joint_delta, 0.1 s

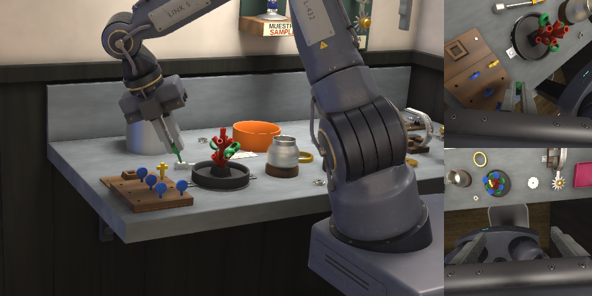R joints -35 0 3 95 -16 98 37, 307 -133 327, 0 0 -100, 0 -100 0, 110. L joints -16 37 -70 94 35 82 -94, 391 365 99, -7 -43 -90, -55 -74 40, 8. Torso joints 502. Base. Camera -792 911 499, 84 -46 -29, -46 -88 6

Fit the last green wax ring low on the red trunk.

L501503504507541513572492 B500500500
